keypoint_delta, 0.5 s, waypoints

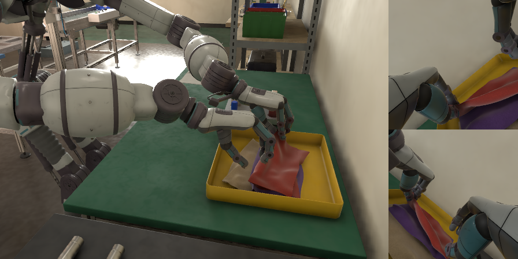R 143 414 633, 44 89 -9, 89 -45 -4, 30, tips 22 33 153, 30 83 155, 6 83 154. L 256 437 796, 44 89 -11, -82 45 35, 0, tips 21 -47 154, 30 -63 155, 6 -60 154. Base. Camera 1303, 0 47 88, 100 0 0

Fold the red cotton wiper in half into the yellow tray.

R500500500t500500500i500500500m500500500 L520501490t503472490i499519492m500508496
